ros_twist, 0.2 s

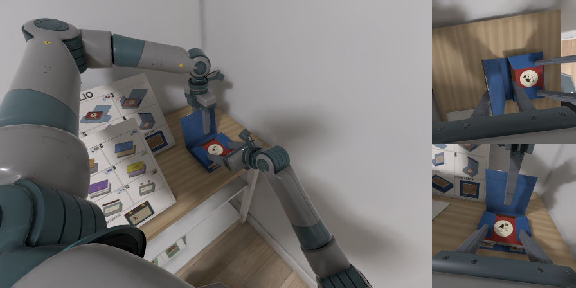R 548 293 40, 26 79 -55, 95 -32 0, 89. L 586 404 82, 0 -1 -100, -32 -95 1, 48. Base. Head 32 46. Camera 120 44 587, 59 37 -72, 53 -85 0

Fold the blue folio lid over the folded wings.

right_twist: {linear: {x: 0.000, y: 0.000, z: 0.000}, angular: {x: 0.00, y: 0.00, z: 0.00}}
right_gripper: {position: 0.089}
left_twist: {linear: {x: 0.006, y: 0.004, z: -0.010}, angular: {x: 0.00, y: 0.00, z: 0.00}}
left_gripper: {position: 0.048}
cmd_vel: {linear: {x: 0.000, y: 0.000}, angular: {z: 0.00}}
head: {pan: 0.00, tilt: 0.00}
